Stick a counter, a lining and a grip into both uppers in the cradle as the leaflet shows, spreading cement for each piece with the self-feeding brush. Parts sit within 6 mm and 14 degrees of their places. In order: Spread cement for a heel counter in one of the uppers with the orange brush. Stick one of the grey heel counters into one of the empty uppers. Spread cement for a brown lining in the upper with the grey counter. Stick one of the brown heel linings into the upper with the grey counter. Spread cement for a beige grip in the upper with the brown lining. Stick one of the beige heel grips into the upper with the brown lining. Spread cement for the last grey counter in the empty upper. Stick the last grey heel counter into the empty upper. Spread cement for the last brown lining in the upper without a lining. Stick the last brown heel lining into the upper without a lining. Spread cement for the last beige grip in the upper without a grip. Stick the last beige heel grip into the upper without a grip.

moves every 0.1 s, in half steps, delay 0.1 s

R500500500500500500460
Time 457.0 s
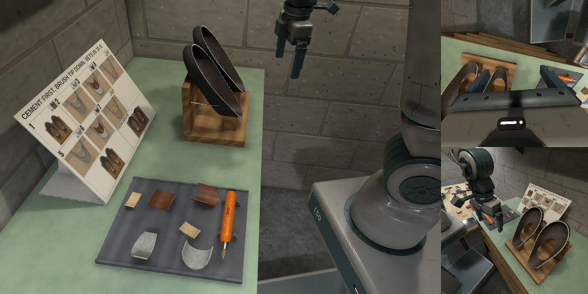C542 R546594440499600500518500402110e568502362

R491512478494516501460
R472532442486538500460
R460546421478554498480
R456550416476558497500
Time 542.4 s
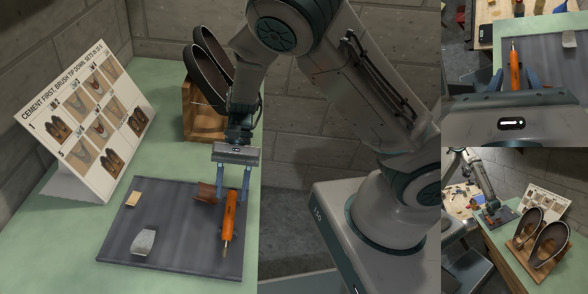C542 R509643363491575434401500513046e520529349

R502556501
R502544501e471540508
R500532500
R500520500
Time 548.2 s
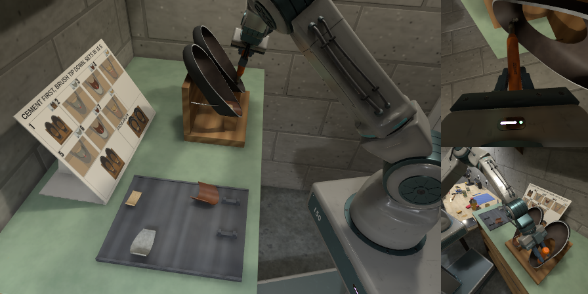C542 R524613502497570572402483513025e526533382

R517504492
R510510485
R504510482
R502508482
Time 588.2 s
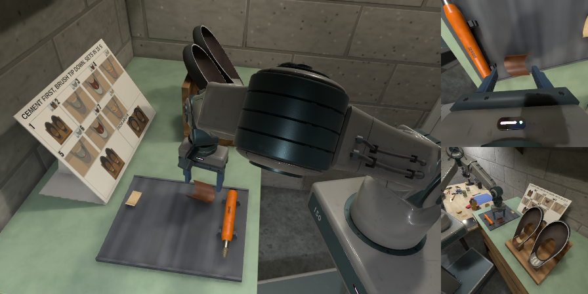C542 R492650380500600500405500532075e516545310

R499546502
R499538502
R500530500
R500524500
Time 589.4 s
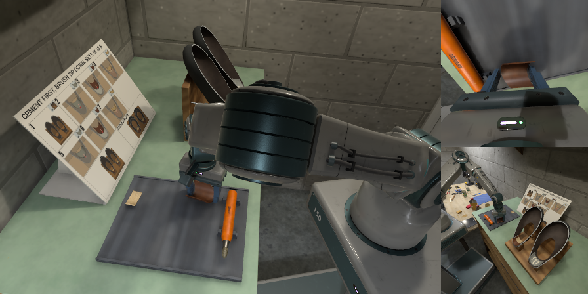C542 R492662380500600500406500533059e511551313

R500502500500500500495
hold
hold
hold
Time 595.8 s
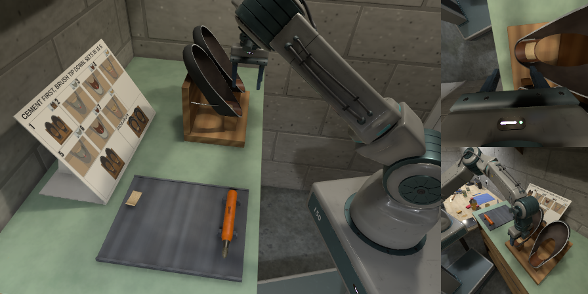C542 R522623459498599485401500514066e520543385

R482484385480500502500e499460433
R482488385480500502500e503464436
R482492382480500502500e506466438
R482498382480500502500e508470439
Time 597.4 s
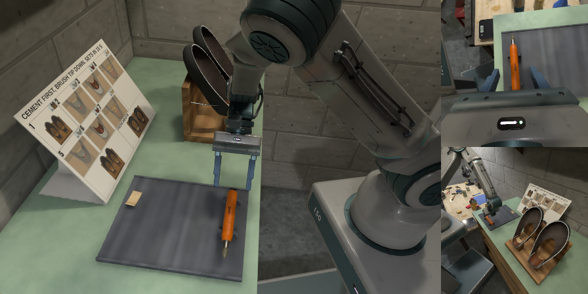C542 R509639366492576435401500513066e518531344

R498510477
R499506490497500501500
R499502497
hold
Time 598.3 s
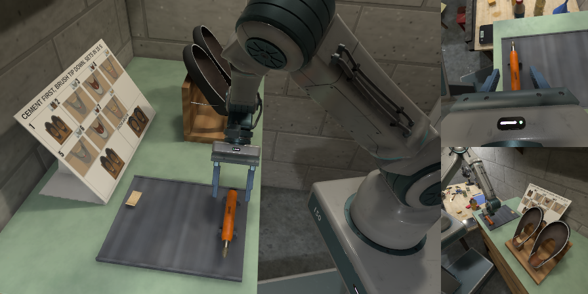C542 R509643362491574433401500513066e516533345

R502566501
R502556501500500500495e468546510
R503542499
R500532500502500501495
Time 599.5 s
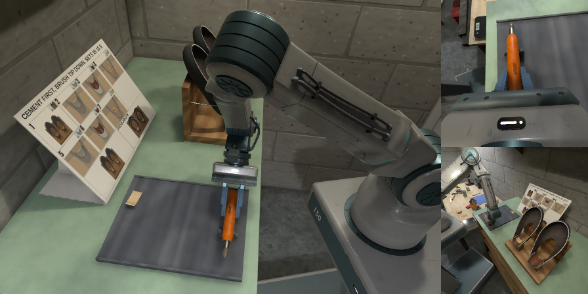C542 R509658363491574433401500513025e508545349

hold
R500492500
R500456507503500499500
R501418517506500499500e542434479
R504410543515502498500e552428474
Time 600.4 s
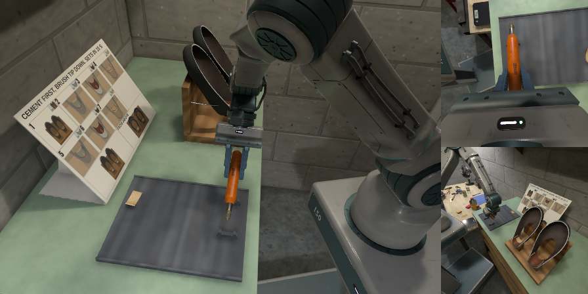C542 R511635378492587451401499515025e521528342

R510436594534502498500e531474481
R510440596534502498500e521484482
R509444598537502497500e513490487
R511448603537502497500e504496493
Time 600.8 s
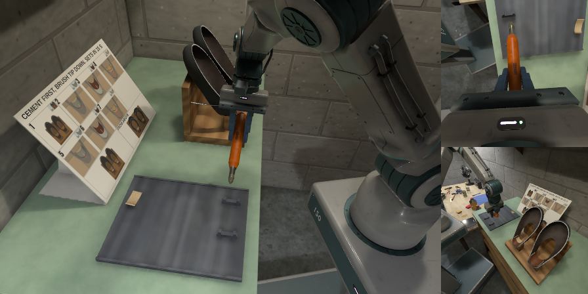C542 R513620401493597478401496516025e529521338

R511454606537504497500
R514462610537504497500
R515466611537502497500
R514472613536502499500e480516521
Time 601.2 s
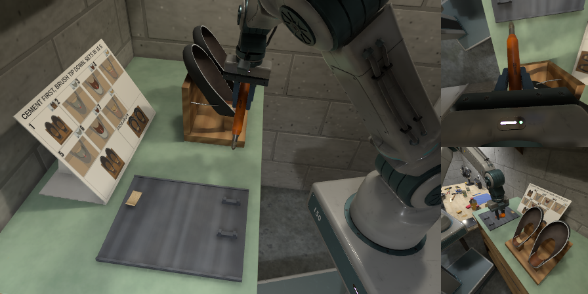C542 R516613421494600501402494517025e528521339

R516478614536502499500
R515484616536504499500
R516486617536504499500
R516488617536502499500e479522541
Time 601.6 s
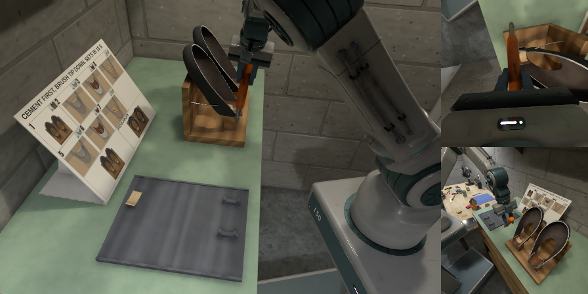C542 R520608449496595530402490518025e523526347

R516488614536502499500
R516488614536502499500
R518488615536502499500
R518488615536502499500
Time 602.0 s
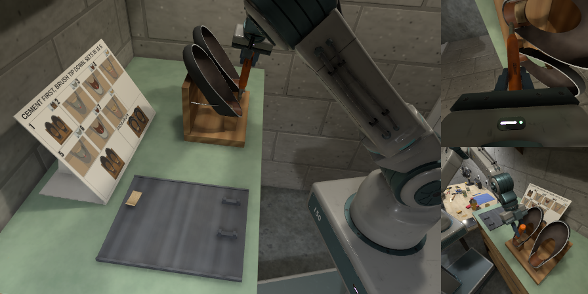C542 R523605473497584554402486516025e521530358

R516488609535502501500e497518557
R512490586528502501500e501514548
R509494560519502500500
R505496534512500500500
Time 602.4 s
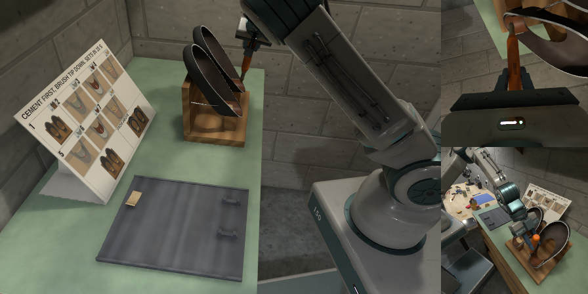C542 R526602491498573568402483515025e520532367

R501498517507500500500
R500498507
hold
hold
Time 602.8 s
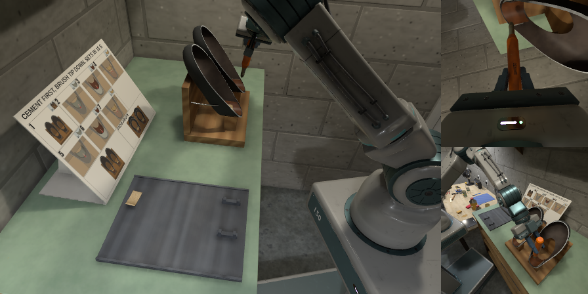C542 R526602495498570572403483514025e521533370

hold
R500500500
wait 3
R488520511
R478540524500498500500
R477546528
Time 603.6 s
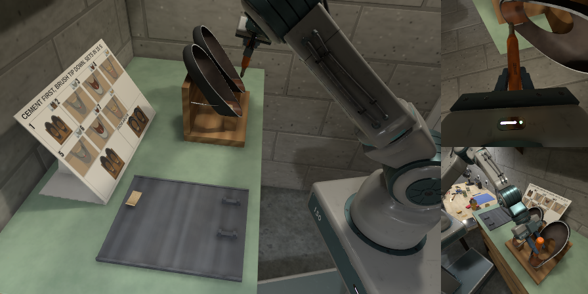C542 R525605496498570572403483514025e520536373

R484536521
R490524512
R493518507
R498510503
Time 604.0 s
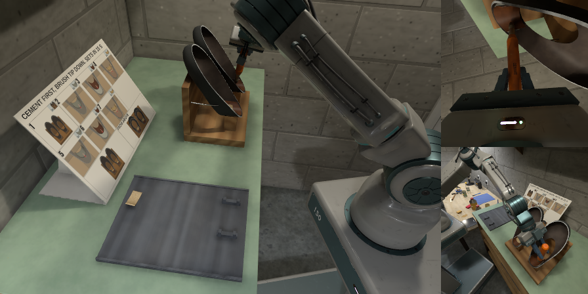C542 R522611500498570572402483514025e519539377

R499504497
R498504492
R497508486
R497506482
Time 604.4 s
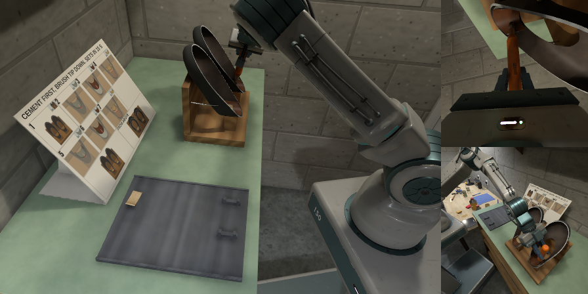C542 R521613500498570572402483514025e519539377

R498504480e498494485
R499500478e499494483
R498498477e500492481
R498494480e500492481
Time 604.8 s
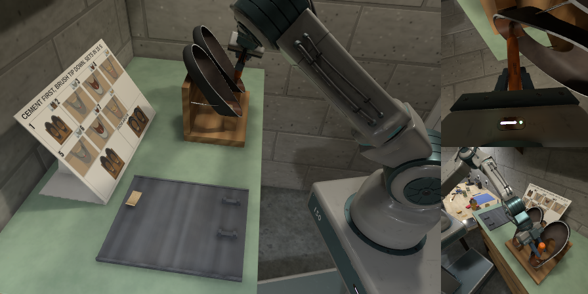C542 R521614496498570572402483513025e519537374

R497492482e497494482
R492494490e493502489
R488498497e490510494
R486502500e488514497
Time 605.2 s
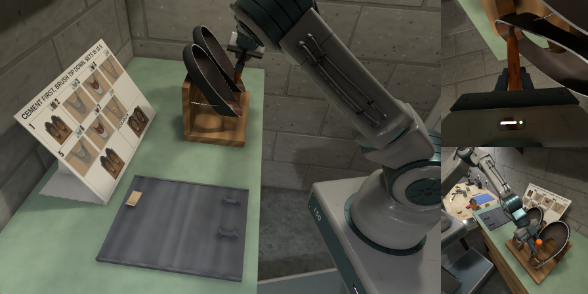C542 R519612493498569572402483514025e518537370

R487502501e489512498
R493504507e495510508
R498508515e499508516
R502508520e502508520
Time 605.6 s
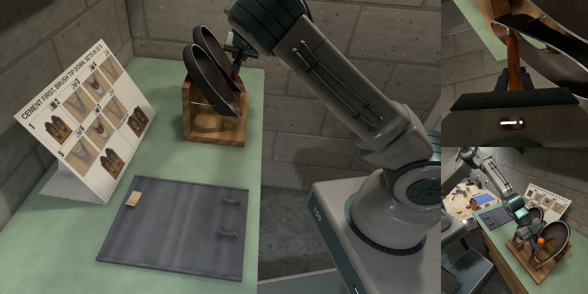C542 R517613494498570572402483514025e516539371

R504506519e502508520
R504502519e501510517
R502498520e500508514
R502496520e500508514
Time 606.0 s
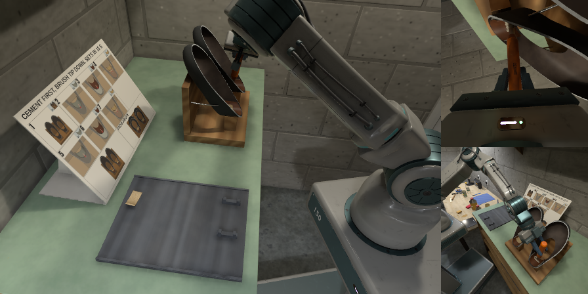C542 R518614497498570572402483514025e517541374

R501494517e500506512
R503494511e499504506
Re499502502
R501496503
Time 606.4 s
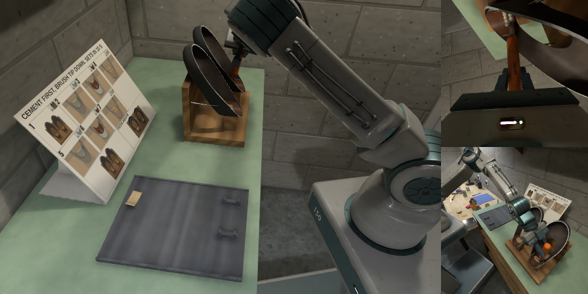C542 R518613501498570571402483514025e516542377

R501492498
R504484493
R507476488
R508482491
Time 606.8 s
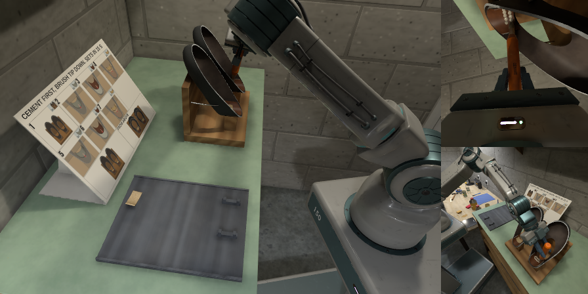C542 R519611500498570572402483514025e517540375

hold
hold
R500500500
R506494494
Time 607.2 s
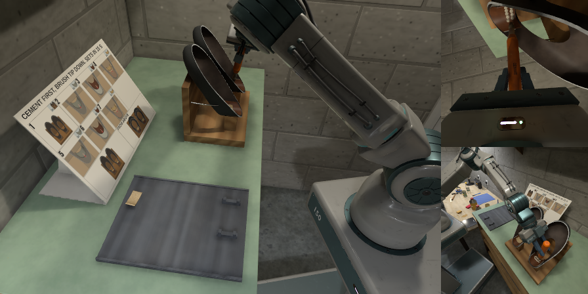C542 R520609499498570572402483514025e517540375

R529472473
R548454445497500501500
R542462415487498501500e525448438
R515486396474498500500e506472430
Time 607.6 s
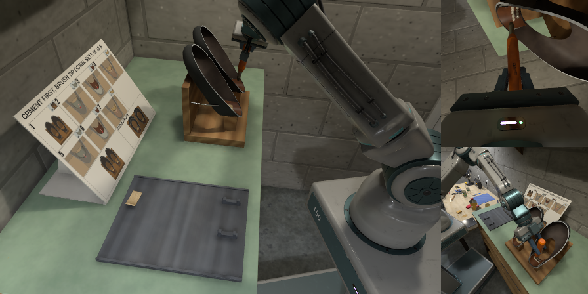C542 R525604494497570571402483514025e522532370

R490506388465498499500e493488432
R481514384463498498500
R478518380462498500500
R478518380462498500500
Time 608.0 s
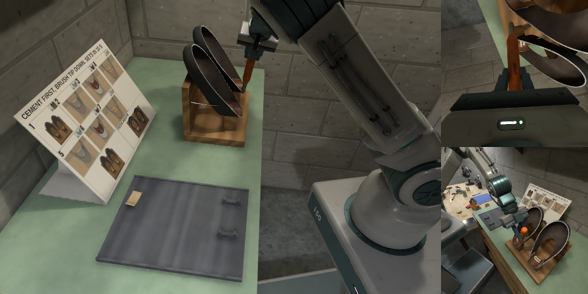C542 R525604471496584554402486515025e522527356

R478518380462498500500
R477518379462498500500e510490454
R477518379460498501500e511492460
R477522379460498501500e514490466
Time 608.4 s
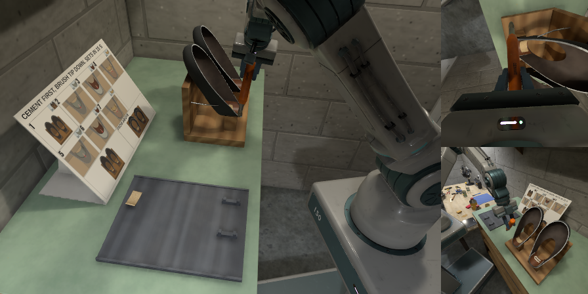C542 R521608445495595530402489516025e525524344

R481526380460498501500e516488475
R480530381460496501500e514488481
R481538384458496502500e509492489
R482544385458498502500
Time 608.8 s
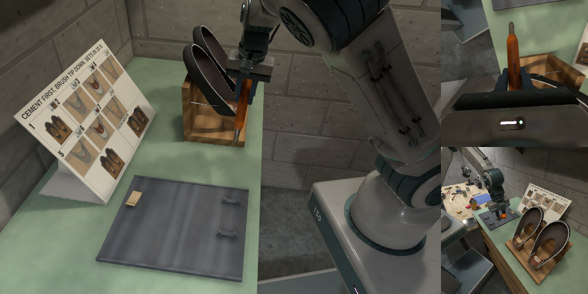C542 R517613420494600502402494517025e528521338

R485550389461498502500
R485554392461496502500
R485560396461496502500e479518515
R486566402460498503500e467528519
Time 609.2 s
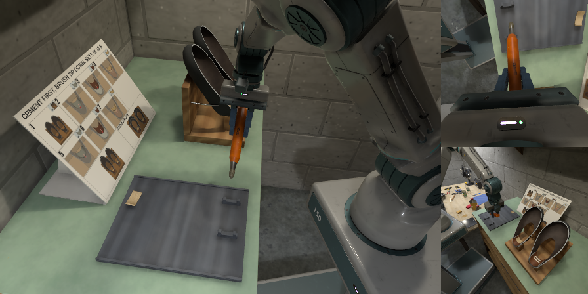C542 R513623396493596474401497516025e529521338

R488568403460498503500e461536525
R490568404461498502500e457542527
R489572408463498503500e451552529
R490574418465498504500e447562533
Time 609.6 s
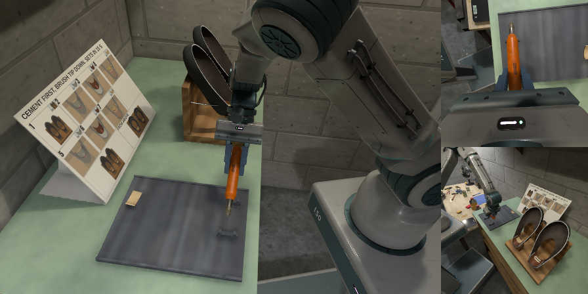C542 R510639373492583445401500514025e518531344

R493572444475500503500e451564529
R498568470e459558519
R500554488497500501500
R502536497
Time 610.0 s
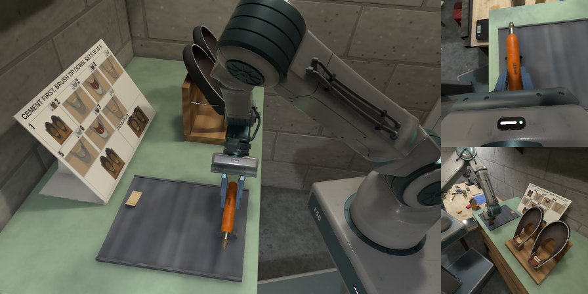C542 R509652363491574434401500513025e511541348

R502520501
R500510500
R500504500
R500502500
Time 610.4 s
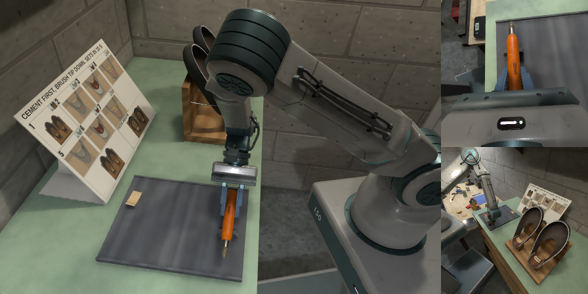C542 R509658363491574434401500513025e508545349

hold
hold
R500502500500500500535
hold
hold
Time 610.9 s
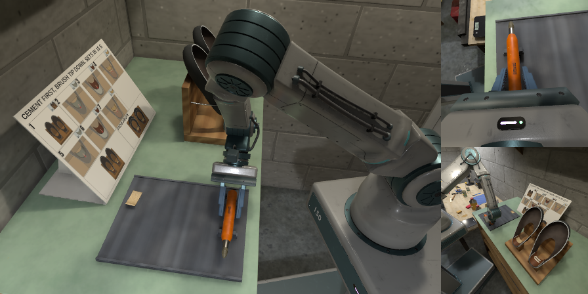C542 R509658363491574434401500513060e508545349

hold
R498474499
R496432500
R489402503506486506500e553424465
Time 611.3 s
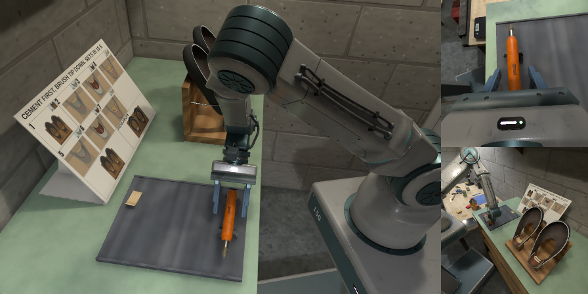C542 R508655363491574434401500513060e509544349

R479398508514460516500e561422451
R465406511521438523500e563432452
R458410514521430523500e558442461
R453416515519428522500e545458469
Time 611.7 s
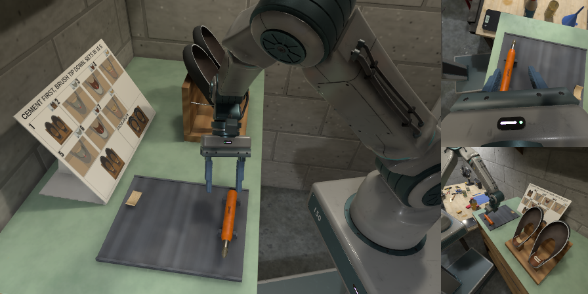C542 R502631365504582443404487474060e525525338

R445426515517426522500e533472478
R438440516516426524500e520486484
R432452514516426524500
R427464515514426523500
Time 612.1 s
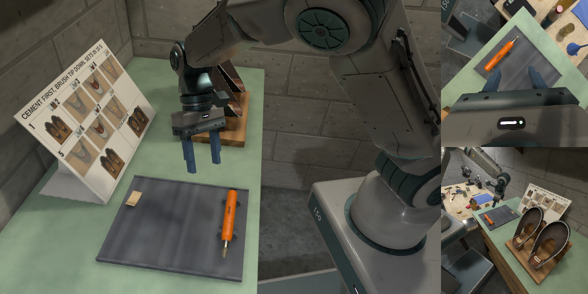C542 R491619368515589458430479432060e529521335

R422476515513426520500
R421490517513426517500
R420502514510426518500e471528498
R422514512507426519500e467530500
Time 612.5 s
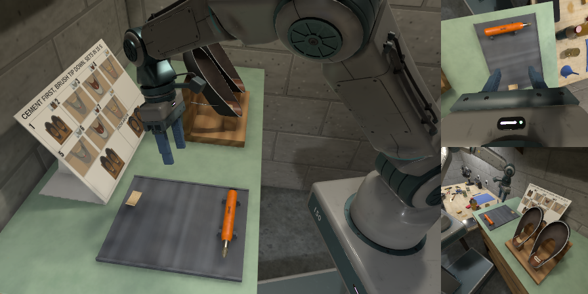C542 R475614371519595477480481404060e527523334

R422526512507424519500e467532503
R425540514508424517500e468534506
R431556511508424514500e466540505
R441564510505424515500e470536507
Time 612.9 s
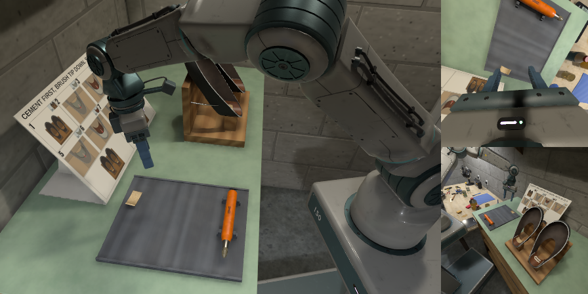C542 R457622374515599494543488411060e517533336

R455568507499424516500
R466570505497424517500
R473576505497424517500
R479570503498434515500
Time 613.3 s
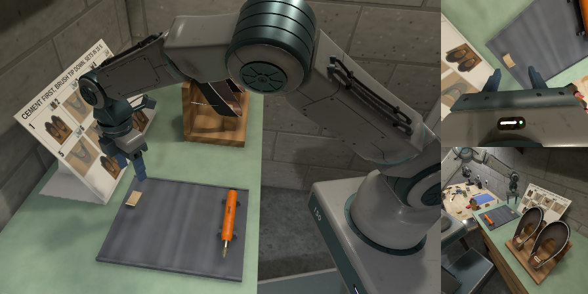C542 R448637375506600499586495449060e513538340

R485556502498450511500
R492536502500468507500
R496520500501482503500
R498508499501492503500
